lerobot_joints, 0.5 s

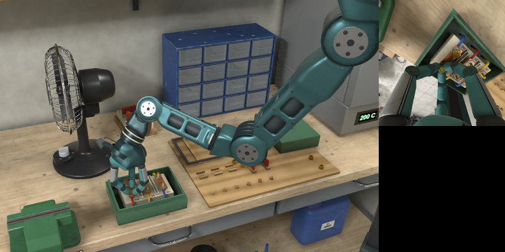R joints -17 24 84 29 -81 134, 517 191 76, -1 0 -100, -41 -91 0, 10, tips 0 -13 152, 11 6 152, -12 7 152. Torso joints 824. Base. Camera -111 836 833, 48 -70 -53, -82 -57 2
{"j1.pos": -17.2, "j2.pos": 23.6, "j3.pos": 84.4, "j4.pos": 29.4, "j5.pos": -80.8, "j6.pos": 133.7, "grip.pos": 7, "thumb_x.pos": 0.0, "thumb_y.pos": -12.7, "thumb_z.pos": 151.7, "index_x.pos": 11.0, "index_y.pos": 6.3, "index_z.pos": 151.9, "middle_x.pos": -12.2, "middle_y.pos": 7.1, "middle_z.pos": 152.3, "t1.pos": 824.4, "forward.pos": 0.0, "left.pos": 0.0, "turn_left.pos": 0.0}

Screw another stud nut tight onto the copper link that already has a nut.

{"j1.pos": -15.3, "j2.pos": 29.6, "j3.pos": 74.1, "j4.pos": 39.6, "j5.pos": -95.0, "j6.pos": 105.3, "grip.pos": 10, "thumb_x.pos": 0.0, "thumb_y.pos": -15.3, "thumb_z.pos": 152.8, "index_x.pos": 14.1, "index_y.pos": 7.6, "index_z.pos": 152.4, "middle_x.pos": -11.5, "middle_y.pos": 6.8, "middle_z.pos": 152.4, "t1.pos": 824.5, "forward.pos": 0.2, "left.pos": 0.0, "turn_left.pos": 0.0}
